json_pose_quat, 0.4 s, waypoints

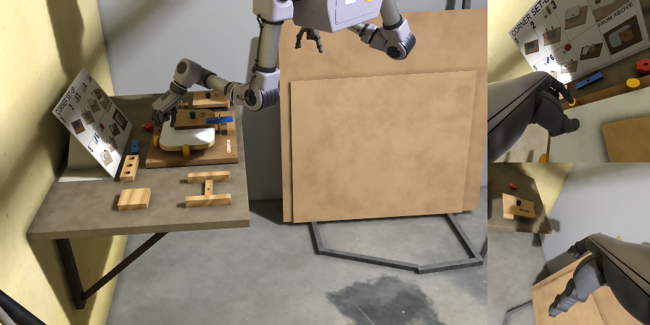R 384 -325 207, 0 -1 -100, 100 8 0, 96, tips 15 -12 123, 26 105 124, 5 106 126, -11 40 66, -27 38 59. L 444 392 80, 0 0 -100, -37 -93 0, 18, tips 15 -23 124, 22 -70 126, 5 -43 74, -11 -40 66, -27 -37 59. Base. Camera -1020 1286 876, 66 -57 -50, -67 -74 -5
{"right": {"position": [0.384, -0.325, 0.207], "rotation": [0.004, 0.677, 0.736, -0.002], "gripper": 0.096, "thumb": [0.015, -0.012, 0.123], "index": [0.026, 0.105, 0.124], "middle": [0.005, 0.106, 0.126], "ring": [-0.011, 0.040, 0.066], "little": [-0.027, 0.038, 0.059]}, "left": {"position": [0.444, 0.392, 0.080], "rotation": [0.002, 0.982, -0.189, -0.001], "gripper": 0.018, "thumb": [0.015, -0.023, 0.124], "index": [0.022, -0.070, 0.126], "middle": [0.005, -0.043, 0.074], "ring": [-0.011, -0.040, 0.066], "little": [-0.027, -0.037, 0.059]}, "base": [0.000, 0.000, 0.000]}

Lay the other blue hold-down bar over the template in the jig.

{"right": {"position": [0.384, -0.324, 0.207], "thumb": [0.016, -0.012, 0.123], "index": [0.026, 0.105, 0.125], "middle": [0.005, 0.105, 0.126]}, "left": {"position": [0.444, 0.392, 0.081]}, "base": [0.075, 0.064, 0.002]}
